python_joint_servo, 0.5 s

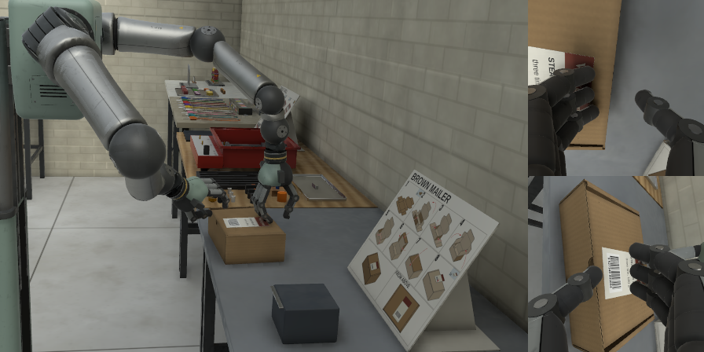R joints 46 51 -110 125 30 -32 69, 424 -23 925, 63 62 -47, 61 -1 79, 28, tips 0 -23 145, 23 22 146, 0 22 146, -23 22 147. L joints 91 -2 -122 64 -60 10 -13, 597 -5 897, 7 1 -100, 99 13 8, 42, tips 0 29 145, 23 -29 146, 0 -30 146, -23 -25 147. Torso joints 827. Base. Camera 253 -1629 1415, 18 95 -24, 98 -17 5
right.servo_j([0.807, 0.897, -1.922, 2.189, 0.526, -0.555, 1.211])
right.gripper.move(0.028)
right.move_thumb(0.000, -0.023, 0.145)
right.move_index(0.023, 0.022, 0.146)
right.move_middle(0.000, 0.022, 0.146)
right.move_ring(-0.023, 0.022, 0.147)
left.servo_j([1.580, -0.040, -2.126, 1.113, -1.052, 0.170, -0.225])
left.gripper.move(0.042)
left.move_thumb(0.000, 0.029, 0.145)
left.move_index(0.023, -0.029, 0.146)
left.move_middle(0.000, -0.030, 0.146)
left.move_ring(-0.023, -0.025, 0.147)
torso.move(0.827)
base.move(0.000, 0.000, 0.000)

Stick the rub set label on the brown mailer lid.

right.servo_j([0.680, 0.886, -2.009, 2.012, 0.707, -0.265, 1.026])
right.gripper.move(0.030)
right.move_thumb(0.000, -0.023, 0.144)
right.move_ring(-0.023, 0.023, 0.147)
left.servo_j([1.566, -0.037, -2.137, 1.111, -1.030, 0.138, -0.223])
left.gripper.move(0.034)
left.move_index(0.023, -0.024, 0.146)
left.move_middle(0.000, -0.023, 0.146)
left.move_ring(-0.023, -0.029, 0.147)
